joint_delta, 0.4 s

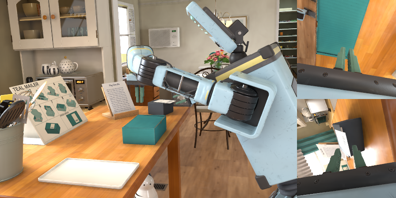R joints 132 86 -118 131 14 -52 -6, 536 -414 1002, 91 -12 -39, -39 5 -92, 30. L joints 134 2 -93 61 104 -96 -20, 566 -11 1079, 4 1 -100, 98 18 4, 8. Torso joints 410. Base. Camera -121 1285 1365, 44 -88 -19, -90 -43 -5

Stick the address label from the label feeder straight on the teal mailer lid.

R535453446445477524542500 L500500500500500500500501 B500500500
